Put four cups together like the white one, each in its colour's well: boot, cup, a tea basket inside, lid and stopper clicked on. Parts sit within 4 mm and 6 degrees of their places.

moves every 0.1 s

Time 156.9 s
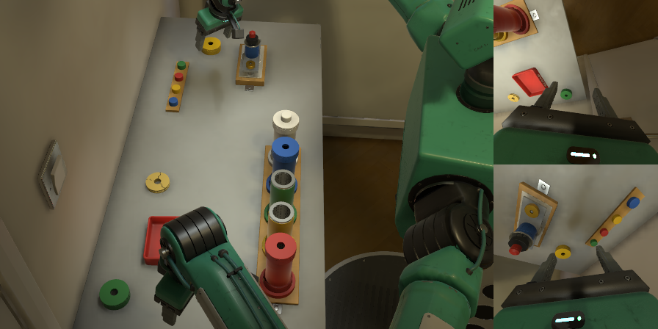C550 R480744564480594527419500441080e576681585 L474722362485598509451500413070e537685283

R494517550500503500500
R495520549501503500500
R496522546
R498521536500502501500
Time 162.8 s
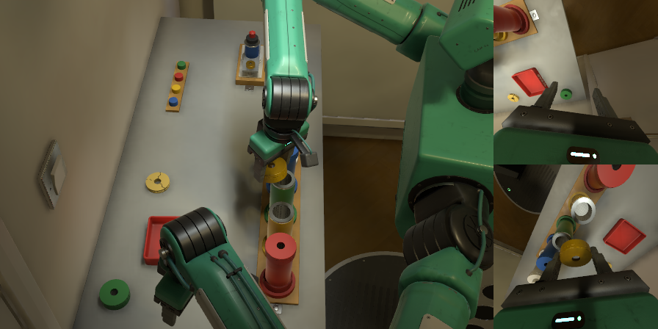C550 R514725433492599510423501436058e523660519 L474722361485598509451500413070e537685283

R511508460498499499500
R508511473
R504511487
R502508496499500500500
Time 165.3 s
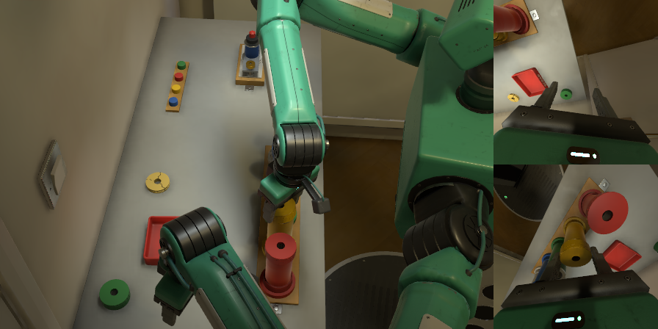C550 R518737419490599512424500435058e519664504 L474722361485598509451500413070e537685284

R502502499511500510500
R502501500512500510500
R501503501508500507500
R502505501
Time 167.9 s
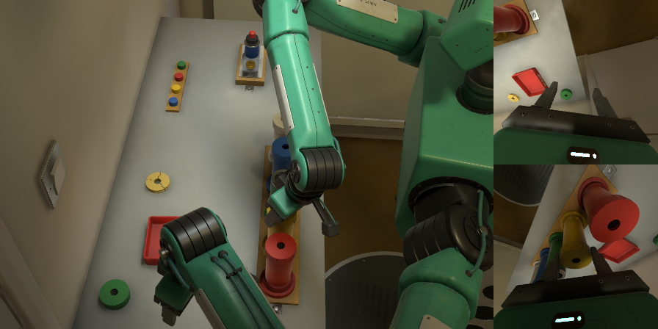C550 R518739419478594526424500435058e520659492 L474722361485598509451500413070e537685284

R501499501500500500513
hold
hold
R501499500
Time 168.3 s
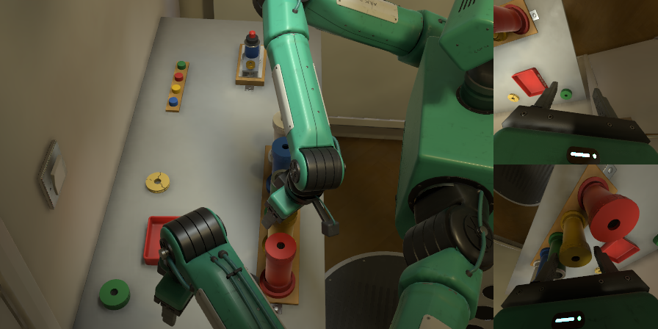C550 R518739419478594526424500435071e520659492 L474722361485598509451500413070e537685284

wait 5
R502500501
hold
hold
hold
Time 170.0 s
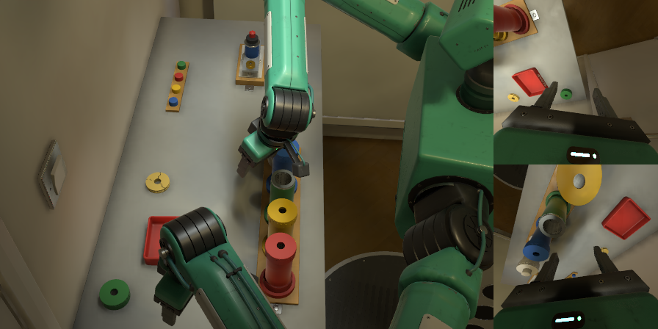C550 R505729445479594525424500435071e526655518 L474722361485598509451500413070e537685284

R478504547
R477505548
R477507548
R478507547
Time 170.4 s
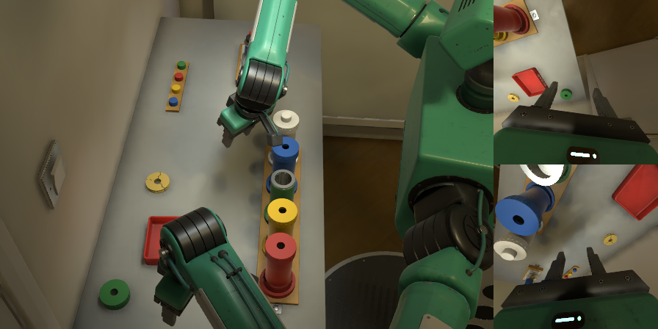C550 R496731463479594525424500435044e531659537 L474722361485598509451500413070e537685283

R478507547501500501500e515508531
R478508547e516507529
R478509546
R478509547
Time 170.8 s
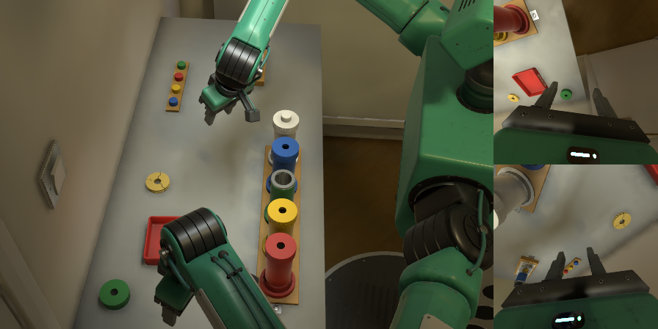C550 R484736486478594526424500435044e538663551 L474722361485598509451500413070e537685283

R478509547
R478510547
R478510546
R478511547
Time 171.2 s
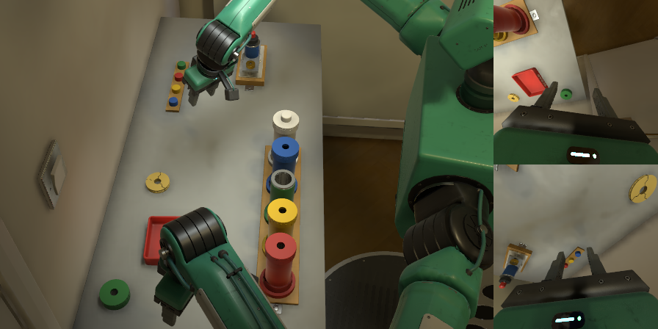C550 R474741507478594526424500435044e544669561 L474722361485598509451500413070e537685283

R478512546
R478512546e507510510
R478513546
R479514545
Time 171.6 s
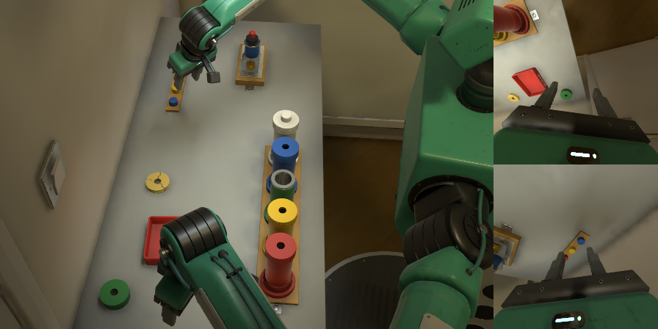C550 R463747527478594526424500435044e548674566 L474722361485598509451500413070e537685283

R479517544
R480520542
R486521533
R491519521
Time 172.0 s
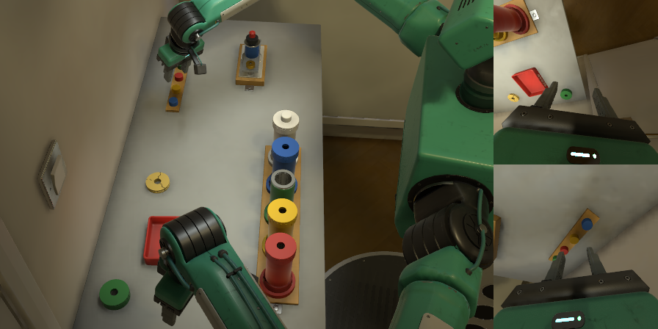C550 R455756543478594526424500435044e549680568 L474722362485598509451500413070e537685283

R496514510
R499509503
hold
hold
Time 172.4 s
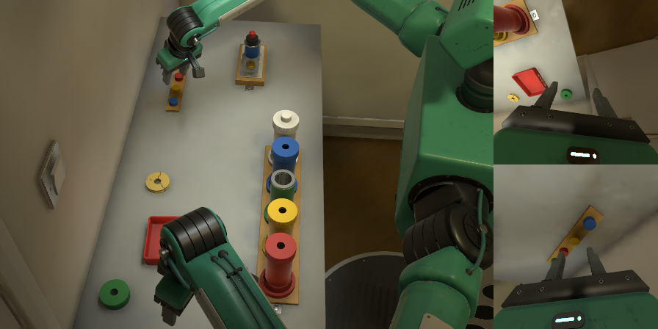C550 R454760545478594526424500435044e548683568 L474722361485598509451500413070e537685283

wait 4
R501499499
hold
hold
hold
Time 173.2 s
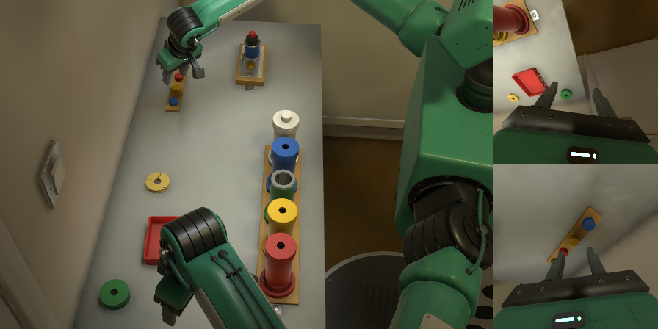C550 R454759544478594526424500435044e548683568 L474722361485598509451500413070e537685283

R502509501500501500500
R502519501
R501521500
R501516500
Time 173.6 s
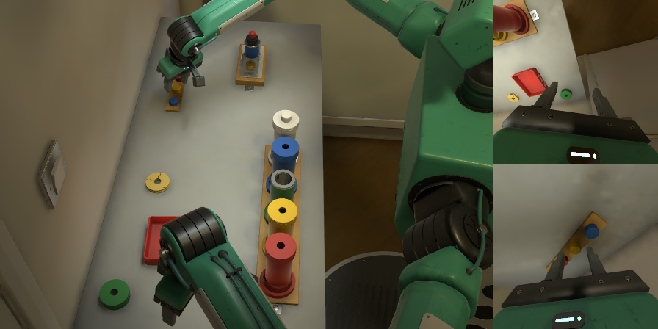C550 R455767544478594526424500435044e547686568 L474722361485598509451500413070e537685283

R501509500500500501500
R501505500500500501471
R501502500
R501501501
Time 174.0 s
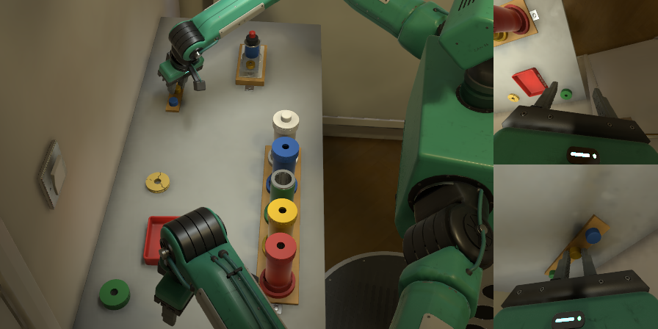C550 R455769544477594526424500435022e547688568 L474722361485598509451500413070e537685283

hold
hold
R501500500500500500492
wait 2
R502487499e500492499
R504474495e503484500
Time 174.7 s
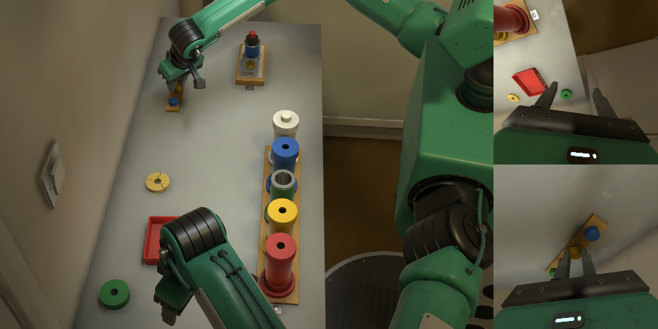C550 R455767544477594526424500435022e547686568 L474722361485598509451500413070e537685283

R510466483500497500500
R516465471500495500500
R520468463500493500500
R522474458500492500500
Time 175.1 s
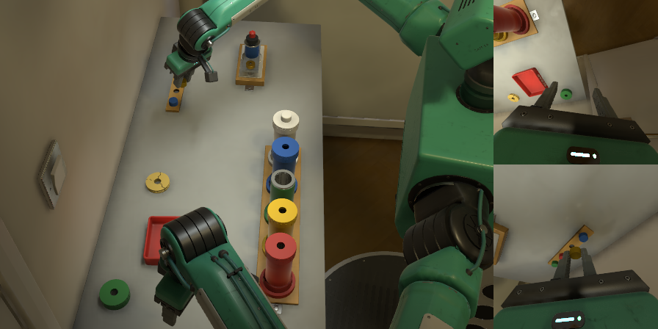C550 R462752530475594524430500429022e550678568 L474722361485598509451500413070e537685283

R523478456500492499500
R523480456499492499500
R523481455499492500500
R523483455500492500500e492485488
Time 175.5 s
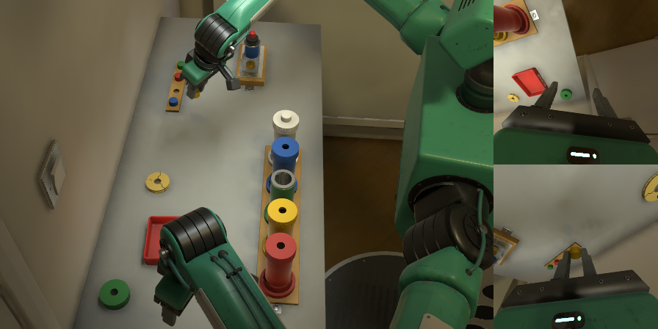C550 R472743511472594521439499421022e549673566 L474722361485598509451500413070e537685283

R524484454500492500500
R524485454500492499500
R524485454500492499500
R524486454499492500500
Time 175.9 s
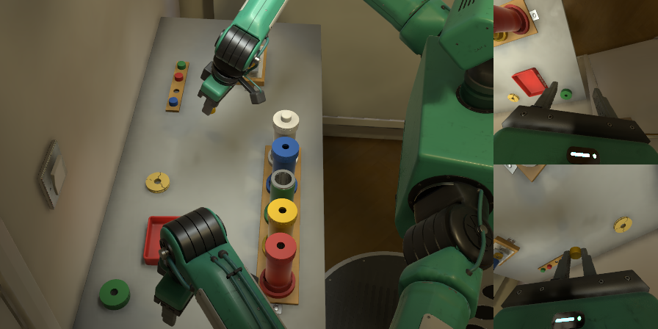C550 R482737490470594518449500414022e545666560 L474722361485598509451500413070e537685283

R524487454499491500500
R525487454500491500500
R525487454500492500500e485486474
R524488454499492500500e485486472
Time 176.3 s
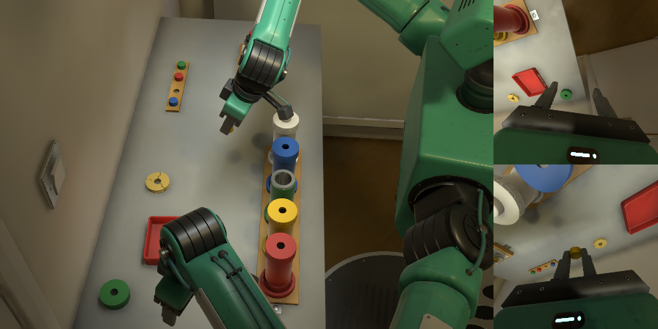C550 R492731469468594513461500408022e539661550 L474722361485598509451500413070e537685283

R524488454499492500500
R524489454500491500500
R525490454500491499500
R525490453500491500500
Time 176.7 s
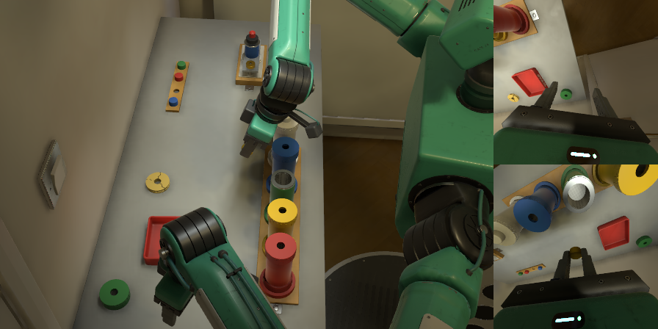C550 R503726448467594509473500404022e532656535 L474722361485598509451500413070e537685283

R525491453500492500500
R525492453499492500500
R525495453499491500500e490493458
R525499455500491500500
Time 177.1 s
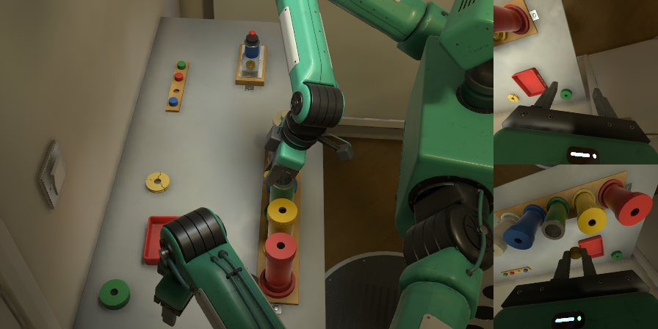C550 R512724430466594505484500401022e527652517 L474722361485598509451500413070e537685283

R520504464500493500500
R514509475499496500500
R507511489499498500500
R503508497
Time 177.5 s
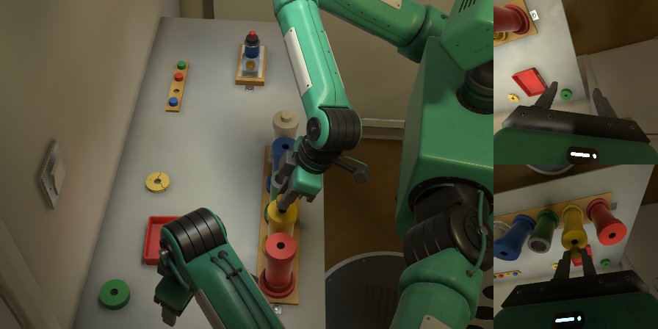C550 R518727418466594503491500400022e524652505 L474722361485598509451500413070e537685284

R502504500
hold
hold
R501499501
hold
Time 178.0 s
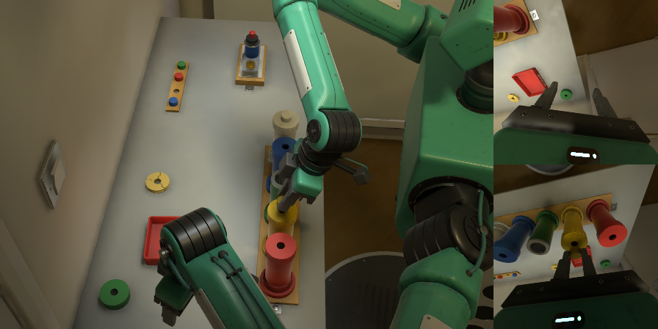C550 R518729418466594502491499400022e524653505 L474722361485598509451500413070e537685284

hold
hold
R501499502
hold
hold
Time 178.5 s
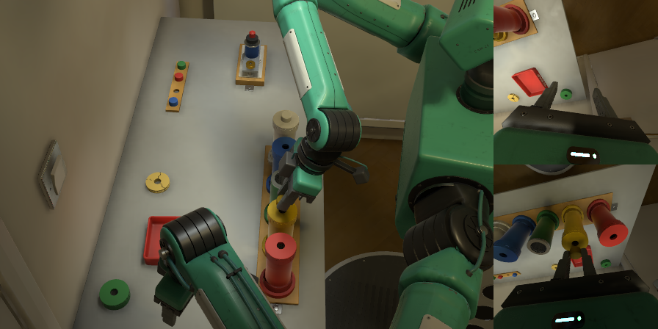C550 R518729418466594502491499400022e524653505 L474722361485598509451500413070e537685284

hold
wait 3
R502505500
R502509500
R502509500500499501500
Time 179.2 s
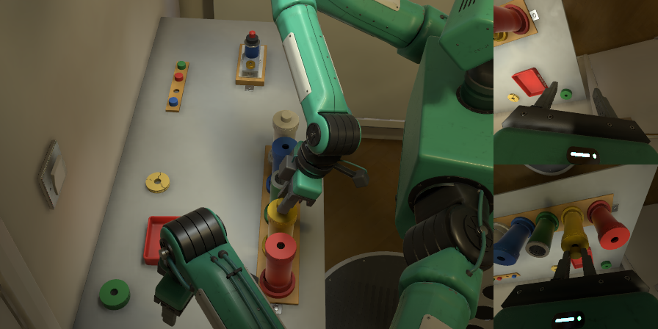C550 R518731418466594502492499400022e523654505 L474722361485598509451500413070e537685284

R501507500
R501505500500500500500
R501503501
hold
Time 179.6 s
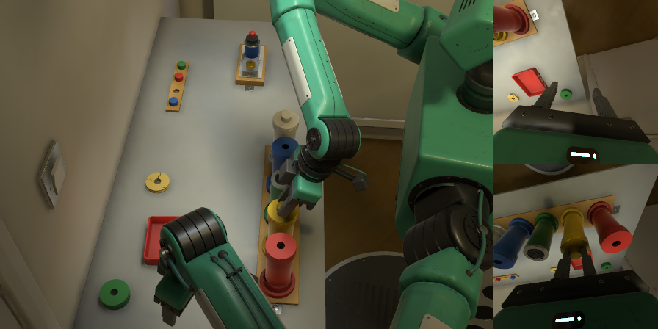C550 R518733418466594502492500400022e522655504 L474722361485598509451500413070e537685284

hold
R500504501
R500508501
R499511501
R499514501
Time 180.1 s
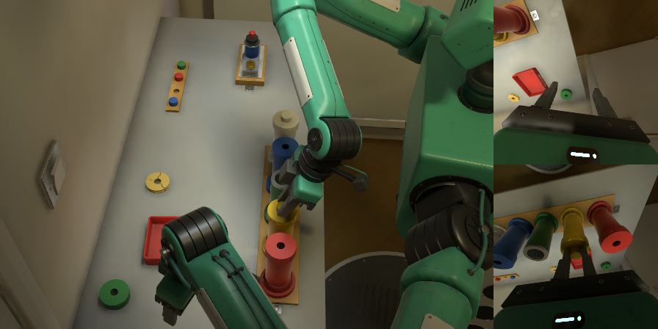C550 R518734418465593502492499400022e522655504 L474721361485598509451500413070e537684284

R499514501
R499510501
R500503501
R501495501
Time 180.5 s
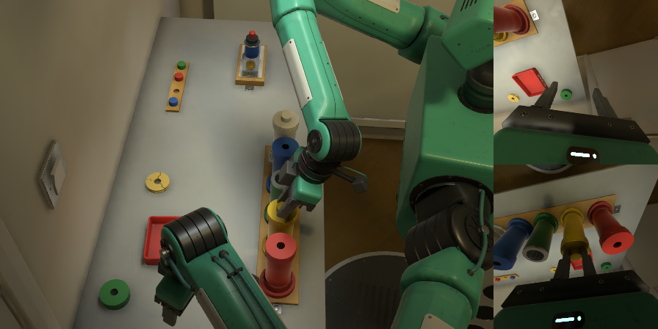C550 R518734418465594502492500400022e522656504 L474722361485598509451500413070e537685284

R502486501
R503480501
R503485501
R502493500
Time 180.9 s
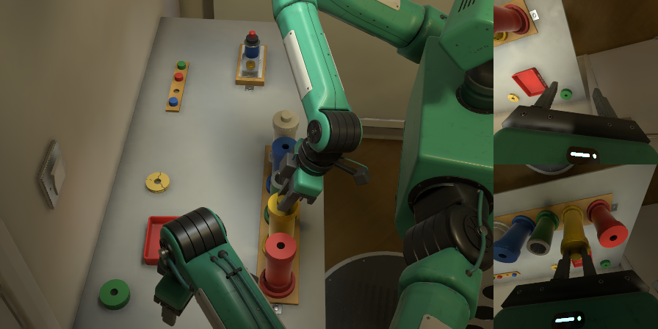C550 R518729418466594502492500400022e523653505 L474722361485598509451500413070e537685284

R501497500
hold
hold
hold
hold
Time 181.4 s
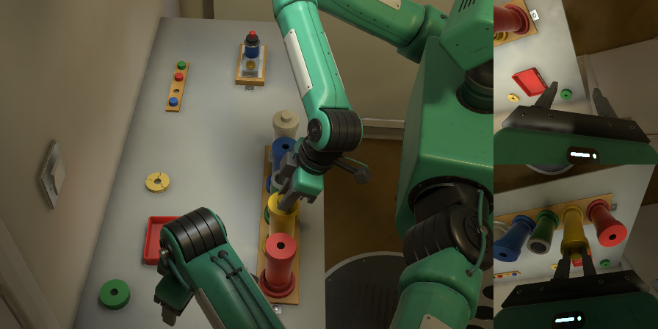C550 R518728418466594502492500400022e524653505 L474722361485598509451500413070e537685284

R500499501
R499499502
R500503502
R501506501
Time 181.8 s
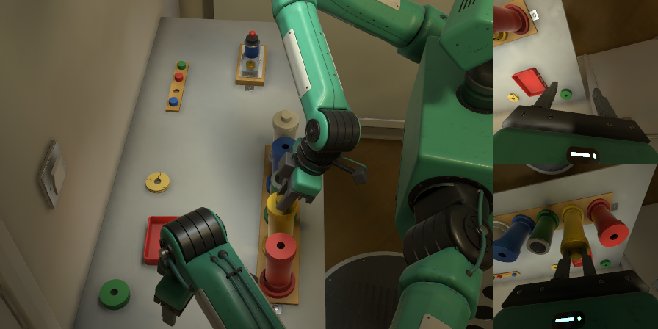C550 R518729418466594502492499400022e523654505 L474722361485598509451500413070e537685284

hold
hold
R502499501
hold
hold
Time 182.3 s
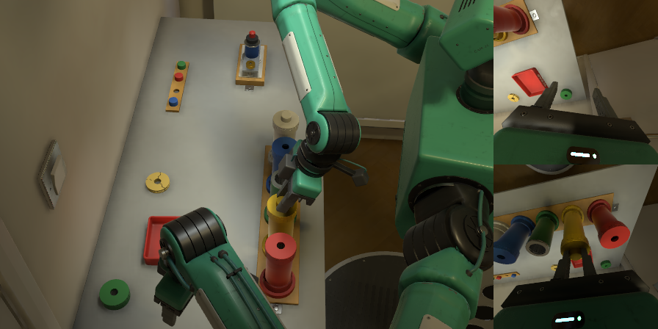C550 R518730418466594502492500400022e523654505 L474722361485598509451500413070e537685284

R501503501
R502509500
R502510500
R502507501
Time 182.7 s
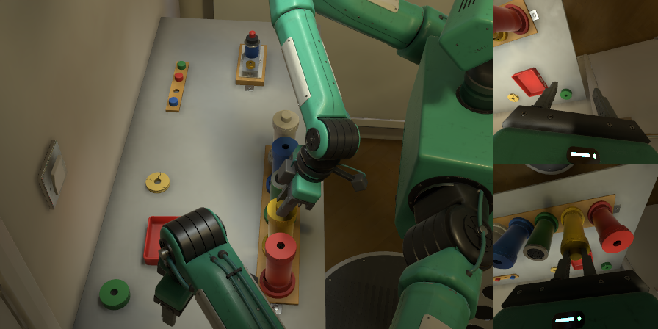C550 R518734418466594502492500400022e522656504 L474722361485598509451500413070e537685284

R502503501
hold
hold
R501501501500500500513
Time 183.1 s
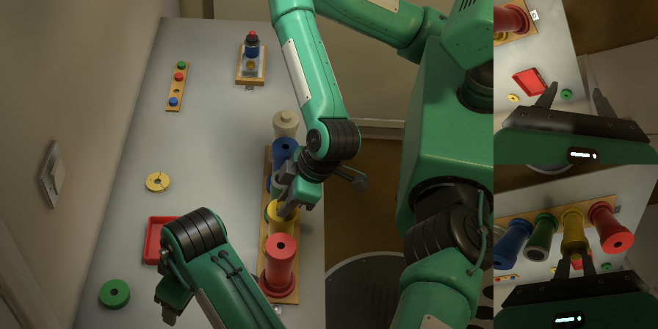C550 R518734418465594502492500400022e522656504 L474722361485598509451500413070e537685284

hold
hold
hold
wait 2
R500489503e504493504
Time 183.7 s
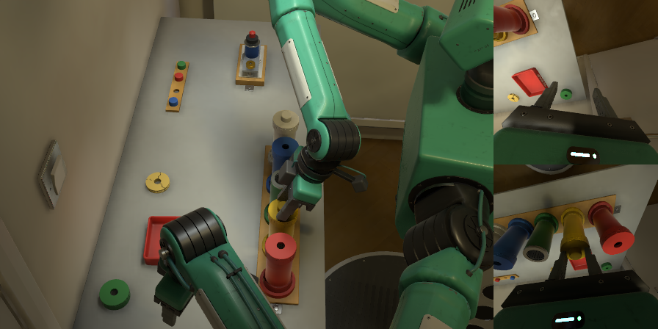C550 R518734418465594502492500400035e522656504 L474722361485598509451500413070e537685284

R497478508
R488478523500501500500
R480487538
R476496546500501500500
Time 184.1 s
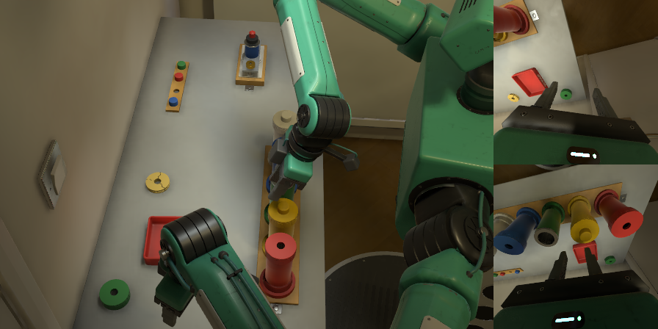C550 R513727427465594503491500400035e526653516 L474722361485598509451500413070e537685284

R475501547500502500500
R475504546500502500500
R475506546500502500509
R475507546e515512538
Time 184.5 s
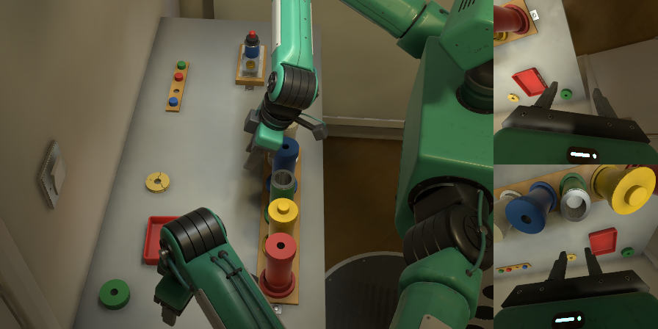C550 R503728445466594503489499401036e531658536 L474722361485598509451500413070e537685283

R476508546500501500500e517510536
R476508546500502501500
R475509546
R475509546501502500500
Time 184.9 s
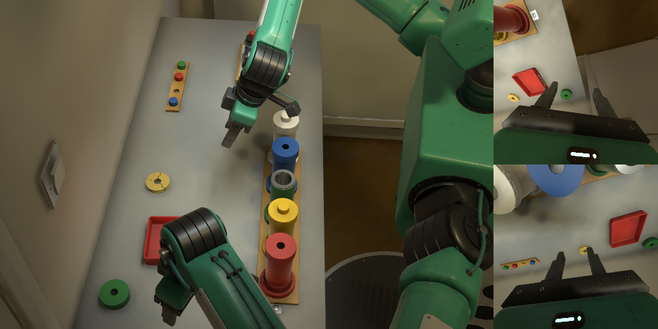C550 R490733468466594504487499401044e539664552 L474722361485598509451500413070e537685283

R476509545
R476510545500502500500
R476511545
R476511545500501500500
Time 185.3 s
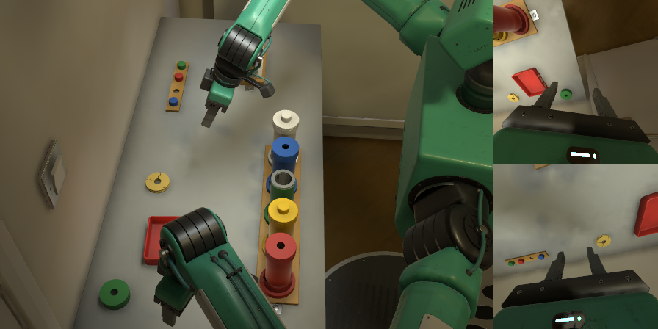C550 R478738488466594505484499401044e546670562 L474722361485598509451500413070e537685283

R476511546500502500500e512509514
R476512546
R476512544500502501500
R476514544
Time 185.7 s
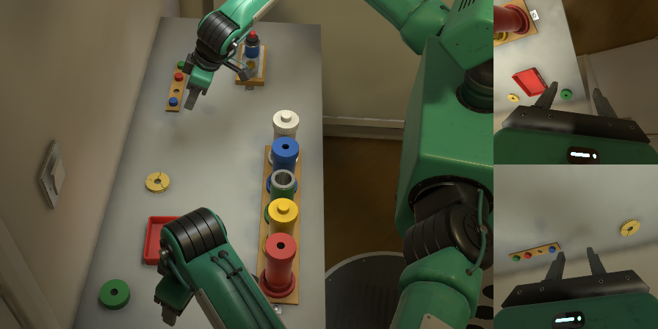C550 R467744508467594505482499402044e551675569 L474722361485598509451500413070e537685283

R476516544501501500500
R477518543501502500500
R479520540
R484521531500501501500
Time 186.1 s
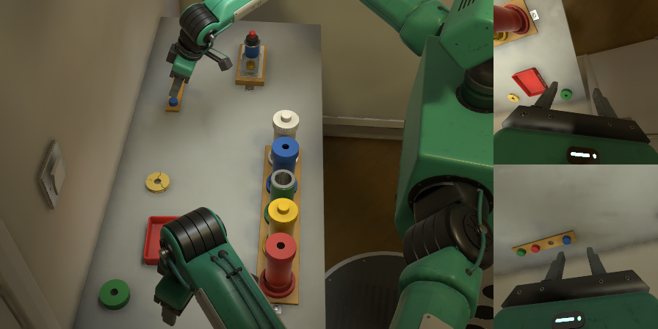C550 R456752526467594507480500402044e552682571 L474722361485598509451500413070e537685283

R490519520
R496514509
R499509503
R501504500
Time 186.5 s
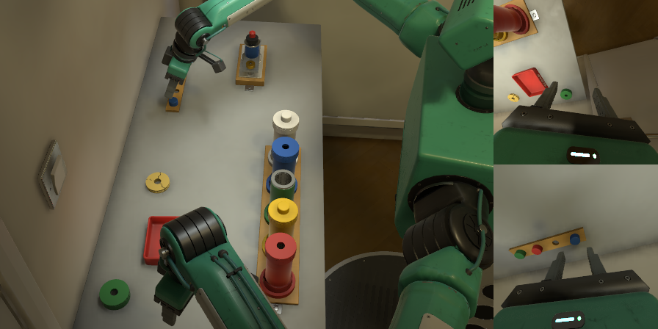C550 R453759532467594507479500402044e551686571 L474722361485598509451500413070e537685283

hold
R501499500
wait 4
R501499499
hold
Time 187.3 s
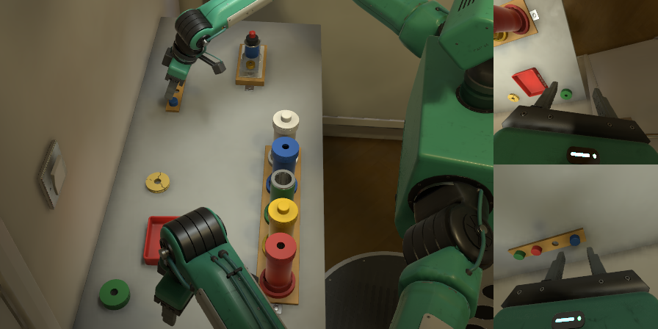C550 R453760532466594507479500402044e551686571 L474722361485598509451500413070e537685283

hold
hold
R501509500
R502519500
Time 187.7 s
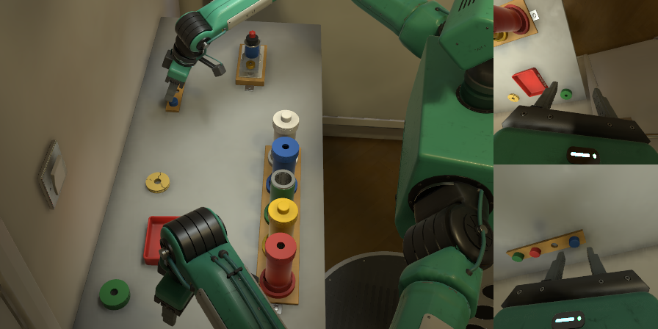C550 R453761531466594507480500402044e551687571 L474722361485598509451500413070e537685283

R502520501e495507497
R501515501
R501509500
R501506500500501500471
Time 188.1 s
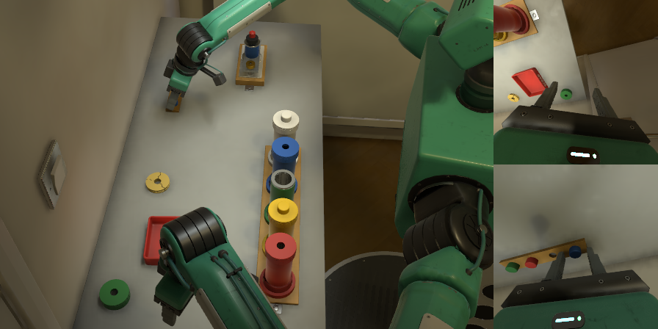C550 R454769531466594507480500402044e550689570 L474722361485598509451500413070e537685283

R501502501
R501501501
hold
hold
R503488499500500500492
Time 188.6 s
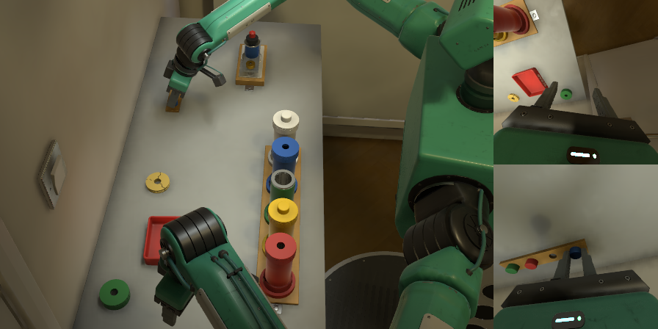C550 R453769532467594507479500402022e550689570 L474722361485598509451500413070e537685283

R506476496500501500500
R514467486500503500500
R524466476500504500500
R529468471500504500500
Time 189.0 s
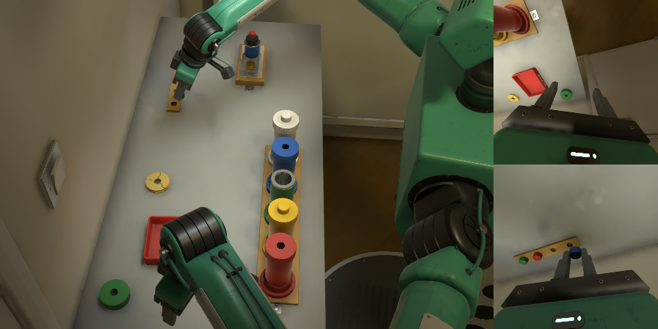C550 R461755524467594509474500403022e552683572 L474722361485598509451500413070e537685283

R531473469500504499500
R532476468500505499500e501482497
R533477467499506500500e500483496
R534478467499505500500e498485494
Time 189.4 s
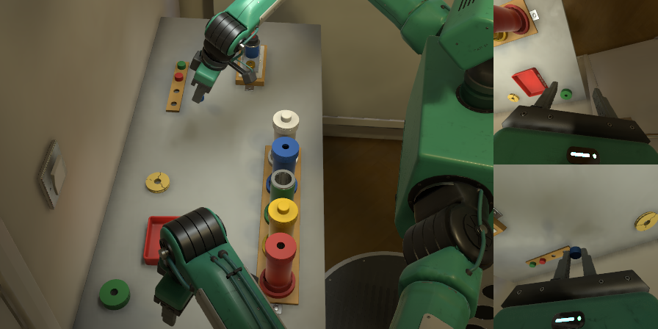C550 R474745510467594511467499406022e554675571 L474722361485598509451500413070e537685283

R534479467500505499500e496485493
R534480466500505499500e493485490
R534481466500505500500e492484488
R534481466500506500500e491483487
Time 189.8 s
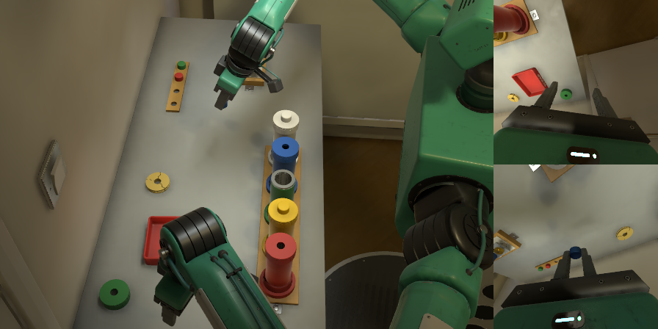C550 R489736495469594514459500409022e552668567 L474722361485598509451500413070e537685283

R534482466500506499500e489483484
R535482466499505499500e488483481
R535483466499505500500e487483478
R535484465500505500500e486481476
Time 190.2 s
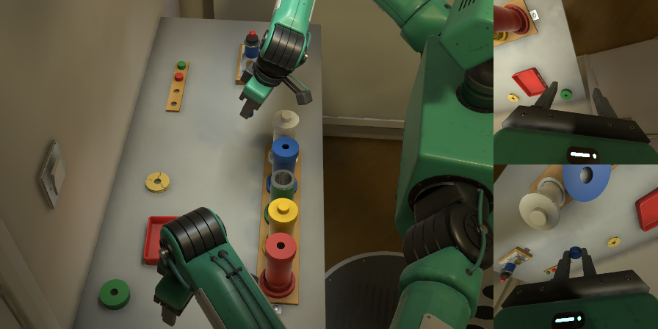C550 R502729481470594516453500412022e547660559 L474722361485598509451500413070e537685283

R535486465500505500500e485481473
R536489465500506499500e484481470
R535493466500506499500
R528501473499504500500
